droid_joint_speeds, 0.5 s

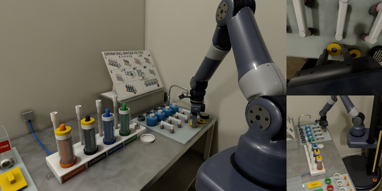R joints 20 43 102 0 36 -59, 433 -134 15, 0 0 -100, 64 -77 0, 44. Torso joints 453. Base. Camera -82 498 418, 82 -49 -31, -51 -86 1

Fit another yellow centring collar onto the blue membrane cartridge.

[-0.10, -0.17, 0.10, -0.02, 0.06, 0.15, 0.69, 0.000, 0.000, 0.000, 0.000]
